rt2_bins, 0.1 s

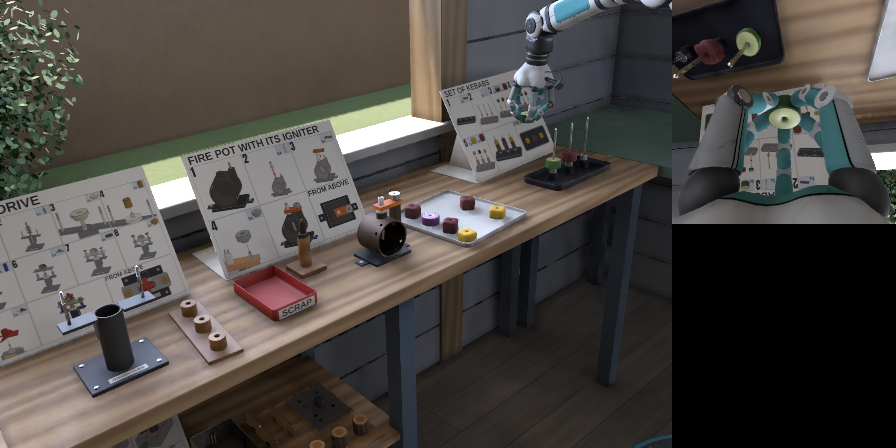R 679 -391 209, 14 -8 -99, 98 17 12, 35, tips 0 -25 147, 25 -8 147, 15 21 146, -15 21 146, -24 -8 147. Base. Camera 47 1325 665, 57 -72 -40, -80 -59 -7

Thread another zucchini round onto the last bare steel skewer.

0 117 109 131 128 129 122 223 128 128 128 128 128 128 128 128 128 128 128 128 128 128 128 128 128 128
